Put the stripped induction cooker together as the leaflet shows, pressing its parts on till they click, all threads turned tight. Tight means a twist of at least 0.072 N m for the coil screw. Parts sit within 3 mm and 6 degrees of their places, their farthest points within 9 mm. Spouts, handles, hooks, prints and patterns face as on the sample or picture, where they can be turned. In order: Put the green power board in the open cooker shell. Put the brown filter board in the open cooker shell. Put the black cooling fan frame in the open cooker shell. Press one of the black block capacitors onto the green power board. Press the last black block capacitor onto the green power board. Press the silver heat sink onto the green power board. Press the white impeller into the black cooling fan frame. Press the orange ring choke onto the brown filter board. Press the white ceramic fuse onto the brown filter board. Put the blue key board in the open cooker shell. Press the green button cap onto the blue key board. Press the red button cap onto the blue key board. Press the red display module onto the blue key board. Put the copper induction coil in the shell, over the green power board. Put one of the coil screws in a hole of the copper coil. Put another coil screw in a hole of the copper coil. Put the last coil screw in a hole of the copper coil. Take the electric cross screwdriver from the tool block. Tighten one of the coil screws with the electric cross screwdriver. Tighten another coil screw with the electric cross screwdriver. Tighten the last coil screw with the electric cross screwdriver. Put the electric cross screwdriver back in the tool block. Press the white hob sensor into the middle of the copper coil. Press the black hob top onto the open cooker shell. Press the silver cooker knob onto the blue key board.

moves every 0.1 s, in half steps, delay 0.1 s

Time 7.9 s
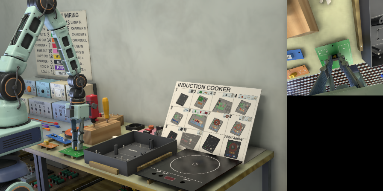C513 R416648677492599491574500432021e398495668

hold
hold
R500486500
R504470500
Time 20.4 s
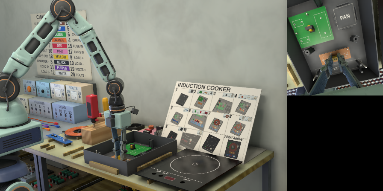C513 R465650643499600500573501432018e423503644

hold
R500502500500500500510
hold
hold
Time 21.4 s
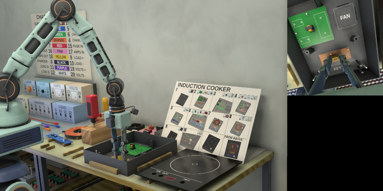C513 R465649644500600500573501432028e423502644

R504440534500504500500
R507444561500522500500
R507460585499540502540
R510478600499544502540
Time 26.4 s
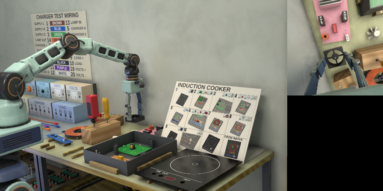C513 R479636751500600500434500425069e412542702

R524482401499502502500
R524496396
R523500398
R523500398
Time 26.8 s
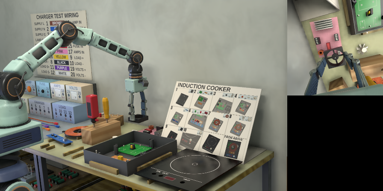C513 R484633726499600501434500425069e413526692

R524500401498502499500
R524500401
R523500398
R522500400
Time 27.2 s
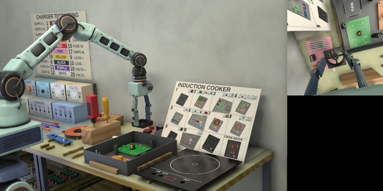C513 R489633707499600501433500426069e415521687

R524500396
R525502399
R525502399
R523502398
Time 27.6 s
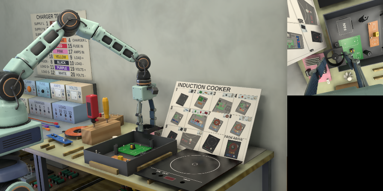C513 R494633685499600500433500426069e420516678

R524504401
R524516401
R521530411500502500500
R516548431e534528480
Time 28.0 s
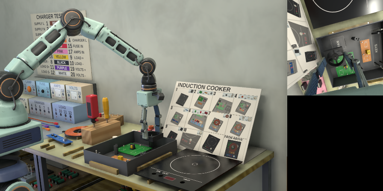C513 R499636663499600500433500426069e426516668

R509556459
R505548480
R501530494498500499500
R500514500
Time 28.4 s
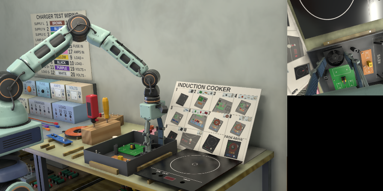C513 R501646655499600500432500426069e432522665

hold
hold
hold
hold
R501502498500500509500
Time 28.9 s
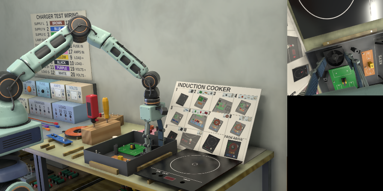C513 R501647655499600500432500426069e433523665

R501504498501500514500
R501508498500500512500
R500508500
R502504501
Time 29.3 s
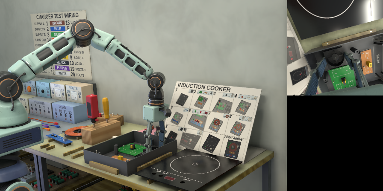C513 R501648655492600500433494426069e436527664

R506502501501500498500
R504504500501500494500
R500504500500500491500
R496504500500500488500
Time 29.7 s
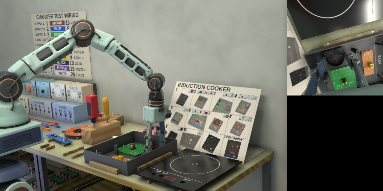C513 R501649655495600500432497426069e436527664

R496506500499500493500
R496504500499500497500
hold
hold
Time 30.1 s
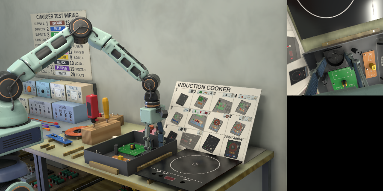C513 R501650655499600500432500426069e434524665

hold
R500502500500500500510
R500502500500500500509
hold
hold
